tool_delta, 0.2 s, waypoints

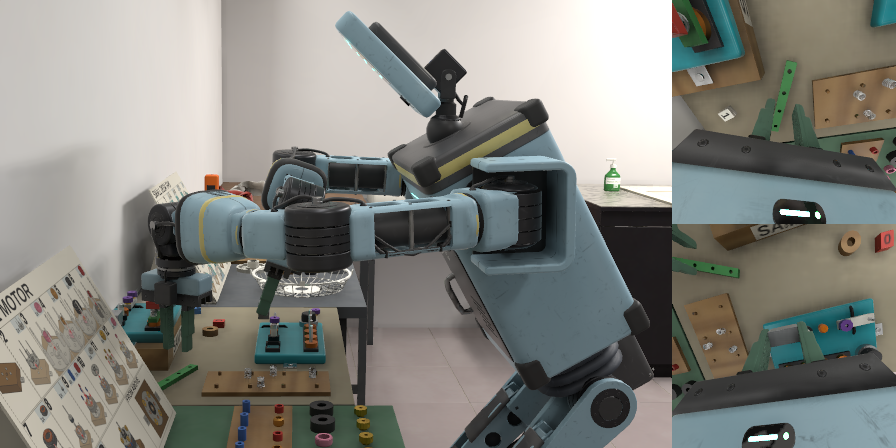R -127 397 1471, -32 95 -1, -2 0 100, 37. L -264 432 1347, 0 100 0, 93 0 -36, 26. Base. Camera 1297, 0 16 99, 100 -2 0

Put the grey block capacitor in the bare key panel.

R476486521499500503489 L501500500500500499500 B500500500
